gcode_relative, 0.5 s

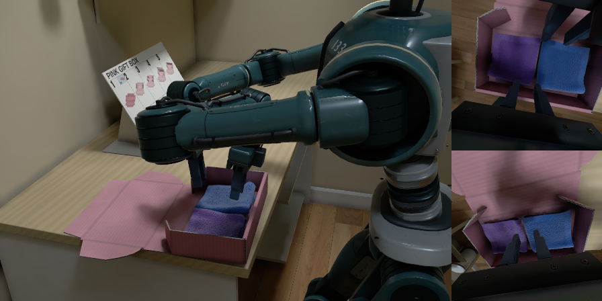R 427 2 901, -16 8 -98, 13 -99 -10, 28. L 324 27 902, 15 10 -98, 5 -99 -9, 29. Base. Camera 42 874 1441, 31 -84 -44, -94 -33 -2

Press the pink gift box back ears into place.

T1 G91 G1 X21.7 Y-33.7 Z1.2 A-3.1 B-2.8 C13.0 S28.4
T2 G91 G1 X15.3 Y45.1 Z2.5 A-2.9 B2.2 C-12.3 S29.4
